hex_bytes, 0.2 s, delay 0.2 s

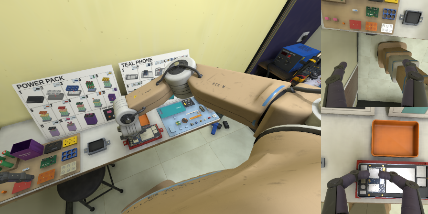R -135 601 313, -13 94 32, 93 0 37, 17, tips 0 -18 130, 0 16 131. L -422 383 34, 0 100 0, 86 0 51, 126, tips 0 75 146, 0 -74 147. Base. Head -30 50. Camera 619, 0 76 64, 100 0 0

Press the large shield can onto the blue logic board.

800800800800800800CFD800800800800800800800800800800800800000800800800800800800800800800800800
